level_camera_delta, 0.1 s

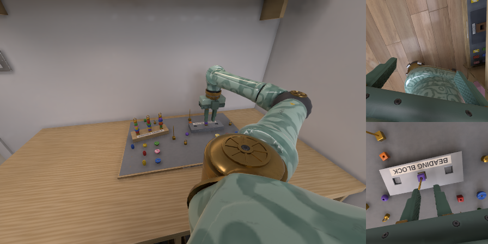R 132 354 601, -1 100 4, 98 0 21, 26. L -301 704 -154, 0 100 0, 28 0 96, 110. Base. Head -74 32. Camera 1285, 0 53 85, 100 0 0

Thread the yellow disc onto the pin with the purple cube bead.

R523497461496500499512 L500500500 B500500500 E501500
